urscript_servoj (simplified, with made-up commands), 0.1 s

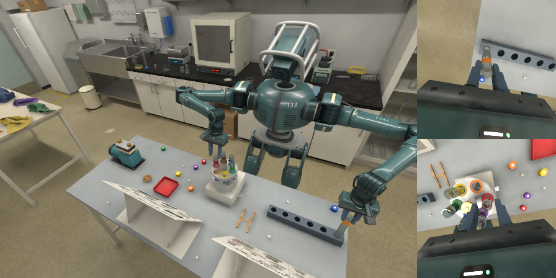R joints 106 59 -95 127 -88 88 -112, 387 -216 254, 18 0 -98, 0 -100 1, 35. L joints 113 72 -120 106 -86 80 -147, 420 377 174, 0 0 -100, 2 -100 0, 23. Torso joints 383. Base. Camera 1017 163 943, -66 -42 -63, -49 87 -8
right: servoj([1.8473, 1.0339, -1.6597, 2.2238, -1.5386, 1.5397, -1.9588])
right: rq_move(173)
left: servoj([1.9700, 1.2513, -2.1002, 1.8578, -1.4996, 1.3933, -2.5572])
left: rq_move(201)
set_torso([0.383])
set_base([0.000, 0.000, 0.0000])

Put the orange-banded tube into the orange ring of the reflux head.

right: servoj([1.8653, 0.9906, -1.6316, 2.1215, -1.5017, 1.5723, -2.0169])
left: servoj([2.0080, 1.2543, -2.0670, 1.8531, -1.4655, 1.4615, -2.4587])
left: rq_move(222)
